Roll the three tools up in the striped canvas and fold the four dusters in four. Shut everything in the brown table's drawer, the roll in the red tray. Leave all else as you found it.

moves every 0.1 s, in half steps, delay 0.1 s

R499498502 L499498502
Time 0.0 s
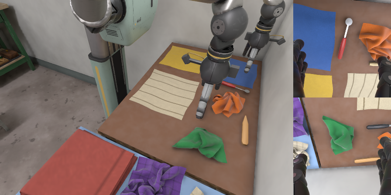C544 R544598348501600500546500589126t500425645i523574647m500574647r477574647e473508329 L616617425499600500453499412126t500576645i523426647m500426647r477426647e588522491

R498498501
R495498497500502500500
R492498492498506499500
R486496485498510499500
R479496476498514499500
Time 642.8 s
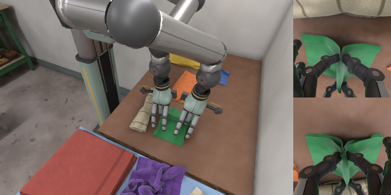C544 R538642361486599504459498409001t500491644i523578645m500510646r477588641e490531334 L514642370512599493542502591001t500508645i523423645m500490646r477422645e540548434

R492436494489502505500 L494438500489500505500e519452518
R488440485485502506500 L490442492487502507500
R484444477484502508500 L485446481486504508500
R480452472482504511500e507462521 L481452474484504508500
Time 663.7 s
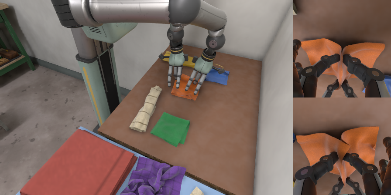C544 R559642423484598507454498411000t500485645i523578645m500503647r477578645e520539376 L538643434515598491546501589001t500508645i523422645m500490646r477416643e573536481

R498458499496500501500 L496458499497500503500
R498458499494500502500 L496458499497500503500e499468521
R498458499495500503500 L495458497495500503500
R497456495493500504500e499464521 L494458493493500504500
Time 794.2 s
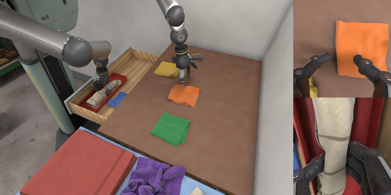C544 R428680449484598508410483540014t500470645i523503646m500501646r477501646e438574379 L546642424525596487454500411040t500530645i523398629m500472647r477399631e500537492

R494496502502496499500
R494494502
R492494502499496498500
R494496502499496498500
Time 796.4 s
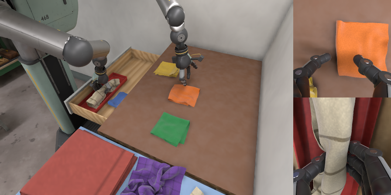C544 R426680450483598509407481532015t500471645i523506646m500504646r477503646e438574380 L546642424525596487454500411040t500530645i523398629m500472647r477399631e500537492

R503498497i500520500m500520500r500521500
R503498497i500515500m500515500r500516500
R503498497i500508500m500509500
R503500497r500505500
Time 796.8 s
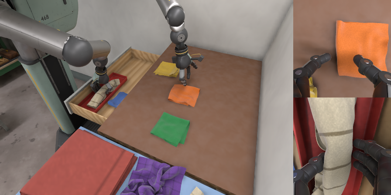C544 R427679449483598509407481532046t500465645i523530647m500529647r477529646e438573379 L546642424525596487454500411040t500530645i523398629m500472647r477399631e500537492

R501500498
R501498498
R503498497
R503498497
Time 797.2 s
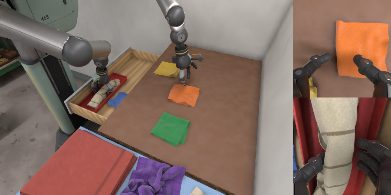C544 R428680449483598509407481532052t500464645i523534647m500534647r477534647e438573379 L546642424525596487454500411040t500530645i523398629m500472647r477399631e500537492

hold
hold
hold
hold
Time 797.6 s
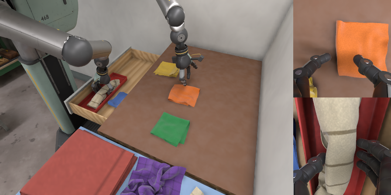C544 R428679449483598509407481532052t500464645i523534647m500534647r477534646e438573379 L546642424525596487454500411040t500530645i523398629m500472647r477399631e500537492

R498488499t500496500i500504500m500504500r500503500
R499476498499502498500r500504500
R501464498497504497500i500504500
R501456496497506497500
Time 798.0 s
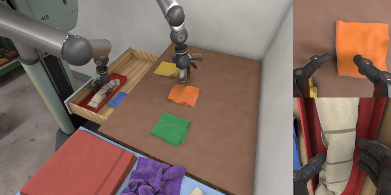C544 R428677449484598509407482532057t500462645i523536647m500536647r477536646e438572378 L546642424525596487454500411040t500530645i523398629m500472647r477399631e500537492

R501452496497504497500
R499450490498504499500
R499452488498504499500
R498452484498506499500
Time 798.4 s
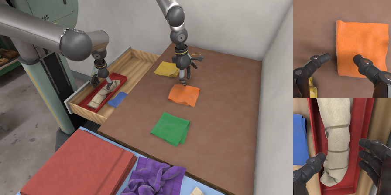C544 R429667447487599507408485536059t500461645i523538647m500538647r477538646e439566376 L546642424525596487454500411040t500530645i523398629m500472647r477399631e500537492

R497454480
R496456478500504500500
R495458474498504499500
R494460470498504499500e495464472
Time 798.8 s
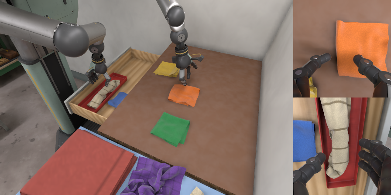C544 R429657443488599507409486539060t500461645i523538647m500538647r477538646e439559371 L546642424525596487454500411040t500530645i523398629m500472647r477399631e500537492

R494464469499504498500e491464467
R493466465499504498500e491454467
R490468463e493446473
R490470461498502501500
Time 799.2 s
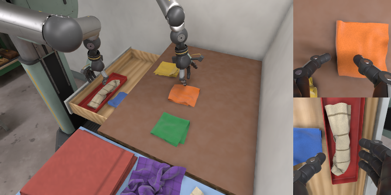C544 R428649436489599506410488542060t500461645i523538647m500538647r477538646e438550365 L546642424525596487454500411040t500530645i523398629m500472647r477399631e500537493

R491472459498504501500
R490476455
R488480455499502498500
R488482455499504498500
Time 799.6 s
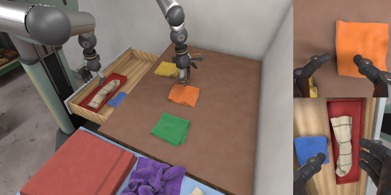C544 R427643427490599505411488544060t500461645i523538647m500538647r477538646e434543357 L546642424525596487454500411040t500530645i523398629m500472647r477399631e500537493

R491486465
R493490475
R495494487
hold
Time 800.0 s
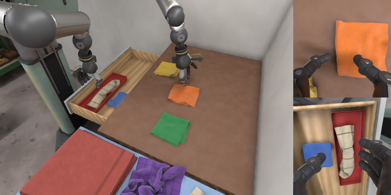C544 R425640419491599506412489545060t500461645i523538647m500538647r477538646e429540349 L546642423525596487454500411040t500530645i523398629m500472647r477399631e500537493

hold
hold
hold
R495496489498502499500 L498500501500498500500
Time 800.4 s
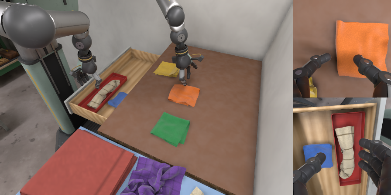C544 R425640419490599505412489545060t500461645i523538647m500538647r477538646e429540349 L546642424525596487454500411040t500530645i523398629m500472647r477399631e500537493

R494492477 L498502501
R490488463499502498500e473482466 L499506502502496499500
R488484454499502498500 L501510502501494498500
R488484447499502496500 L500512500501492498500
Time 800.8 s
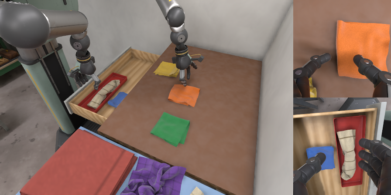C544 R424638414491600505412490547060t500461645i523538647m500538647r477538646e426538345 L546643424525596488456501410040t500530645i523398629m500472647r477399631e499538492

R487488450497502497500 L499512502502492499500
R489488449 L501508502502494499500
R491488449497502497500 L499510504502494499500
R489488449 L499512502501494498500
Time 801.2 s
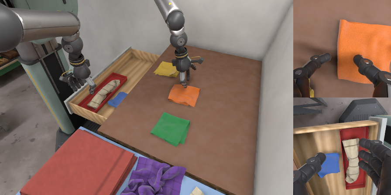C544 R422635403494600503413493548060t500461645i523538647m500538647r477538646e417534335 L547646424527596491461502408040t500530645i523398629m500472647r477399631e499539490

R489490449499504496500 L498512501
R488492447497504497500 L499512502500498500500
R490492447497504497500 L499512502
R493492448497504497500e440490468 L499512502
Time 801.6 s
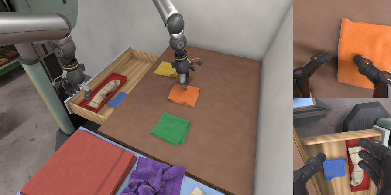C544 R421634391497600502414496550060t500461645i523538647m500538647r477538646e405532326 L547649425527596493464503407040t500530645i523398629m500472647r477399631e499542488

R491494449497506497500e441492472 L499512502
R492496461497504497500e453496479 L499508502
R495496472 L499506502
R496498486
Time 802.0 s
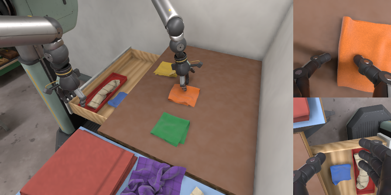C544 R419632380499600501415499553060t500461645i523538647m500538647r477538646e392531320 L547652424527596492464503407040t500530645i523398629m500472647r477399631e499544488

hold
hold
hold
R498498501499502498500
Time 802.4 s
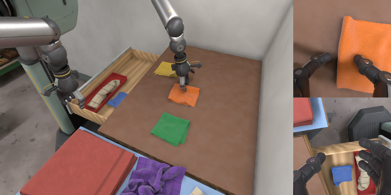C544 R419632378499600500415499553060t500461645i523538647m500538647r477538646e390531319 L547652425527596492464503407040t500530645i523398629m500472647r477399631e499544488

hold
R498500501500500500500 L499498502
hold
hold
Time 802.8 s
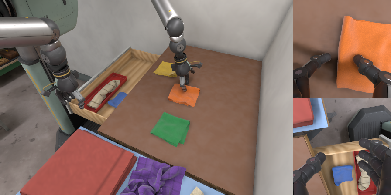C544 R419632378500600500416500554060t500461645i523538647m500538647r477538646e390531319 L547652425527596492464503407040t500530645i523398629m500472647r477399631e499544488

R499498502
L499498502
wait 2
L500500500
L500502500
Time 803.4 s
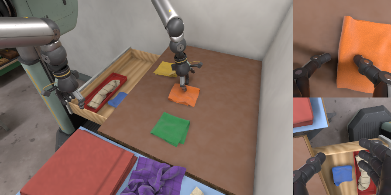C544 R419632378500600500416500554060t500461645i523538647m500538647r477538646e390531319 L547652425527596492464503407040t500530645i523398629m500472647r477399631e499544488

L499504502
L499502502
L501502502
L500502500
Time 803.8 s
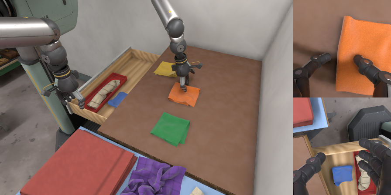C544 R419632378500600500416500554060t500461645i523538647m500538647r477538646e390531319 L548653425527596492464503407040t500530645i523398629m500472647r477399631e499545488

L498502501
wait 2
L498502501t500497500m500504500r500498498
L497502495t500495500m500505500
L496502491m500505500
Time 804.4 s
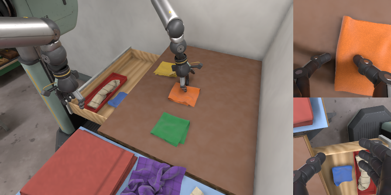C544 R419632378500600500416500554060t500461645i523538647m500538647r477538646e390531319 L548653425527596492464503407037t500528645i523398629m500474647r477399631e499545488

L496502491t500495500m500505500
L494500491t500496500m500505500
L494500491t500496501m500505500
L493502489t500496501m500505500
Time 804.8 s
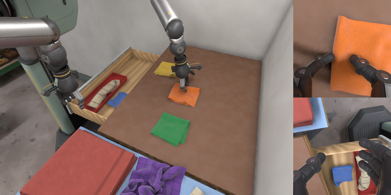C544 R419632378500600500416500554060t500461645i523538647m500538647r477538646e390531319 L547654422527596492464503407024t500521644i523398629m500480647r477400631e499545486

L493502489t500497501m500505500
L494502493t500496501m500506500
Lt500496501m500506500
Lt500496501m500506500
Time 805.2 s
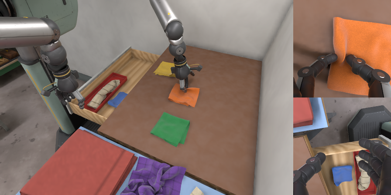C544 R419632378500600500416500554060t500461645i523538647m500538647r477538646e390531319 L546654420527596492464503407013t500515644i523398629m500485647r477400631e498546484

Lt500496500m500506499
L499504502t500495500m500506499
Lt500495500m500507499
Lt500497500
Lt500501500m500507499
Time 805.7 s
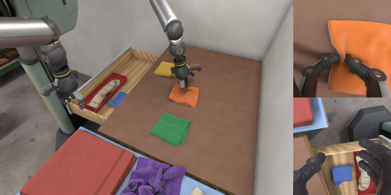C544 R419632378500600500416500554060t500461645i523538647m500538647r477538646e390531319 L546653420528596492464503407005t500511645i523398629m500489648r477400631e498546484

Lt500495498m500509496r500498498
Lt500489496i500504504m500517492r500501501
Lt500484493i500506505m500524487r500504503
Lt500484493i500506505m500524487r500507505
L497502505i500506505r500507506
Li500506505r500507505
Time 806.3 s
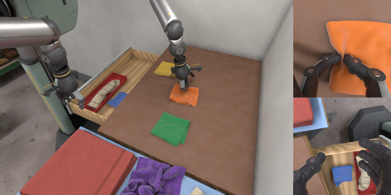C544 R419632378500600500416500554060t500461645i523538647m500538647r477538646e390531319 L546653420528596492464503407001t500510645i523402633m500491647r477404635e498546484

Li500507505r500507504
Lr500507504
L497500503r500507504
L497496503i500504503r500507504
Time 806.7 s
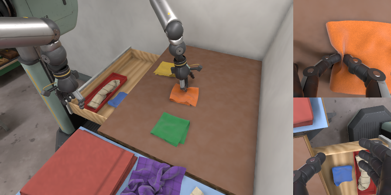C544 R419632378500600500416500554060t500461645i523538647m500538647r477538646e390531319 L546653420528596492464503407001t500510645i523410639m500491647r477413640e498546484

L498490501i500505503r500507504
L498482499i500504502
L495476497i500501500
L496474499501500502500i500501500
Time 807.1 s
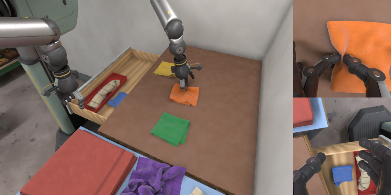C544 R419632378500600500416500554060t500461645i523538647m500538647r477538646e390531319 L546652420527596493464503407001t500509645i523415642m500491647r477420644e498544484

L498478501i500503502
L500482500i500505502
L500488500i500504502
L498494501
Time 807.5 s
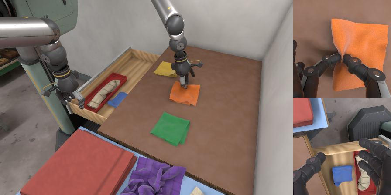C544 R419632378500600500416500554060t500461645i523538647m500538647r477538646e390531319 L546647419526596493464503407001t500509645i523417643m500491647r477421645e498542484

Li500503501
hold
hold
L498490499500502500500
L497480495498504501500
